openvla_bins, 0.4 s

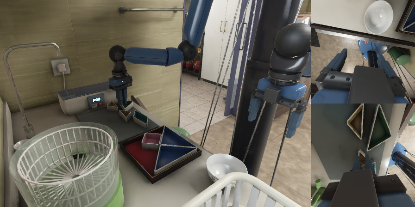R -159 -10 930, 1 90 43, 70 -31 64, 14. L 319 56 541, 1 90 43, -58 -34 74, 94. Base. Camera 473, -1 -90 -43

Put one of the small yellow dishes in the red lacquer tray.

93 115 175 128 164 145 39 128 128 128 128 128 128 255 128 128 128
